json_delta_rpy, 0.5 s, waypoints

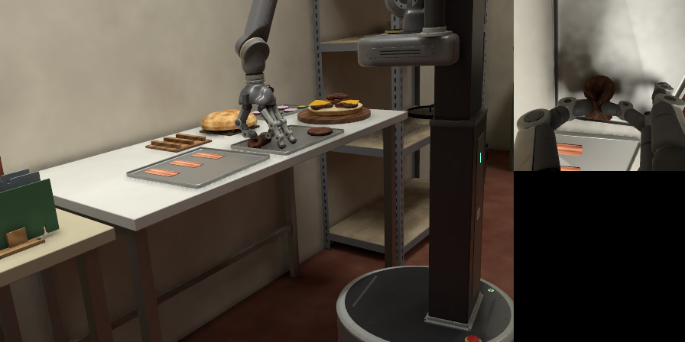R 449 259 876, -1 0 -100, -100 4 1, 13, tips 0 -23 155, 30 102 174, 0 13 155, -30 98 175. Base. Camera -424 1677 1252, 51 -81 -28, -86 -51 -8

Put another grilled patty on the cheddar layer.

{"arm": {"position": {"x": -0.2, "y": -0.2, "z": -8.0}, "rotation": {"roll": -0.2, "pitch": 2.8, "yaw": 0.0}, "grip": 0.00, "thumb": {"thumb_x": 0.0, "thumb_y": 7.9, "thumb_z": -1.2}, "index": {"index_x": 0.0, "index_y": 5.3, "index_z": -3.7}, "middle": {"middle_x": 0.0, "middle_y": -7.1, "middle_z": -0.9}, "ring": {"ring_x": 0.0, "ring_y": -3.0, "ring_z": 1.3}}}
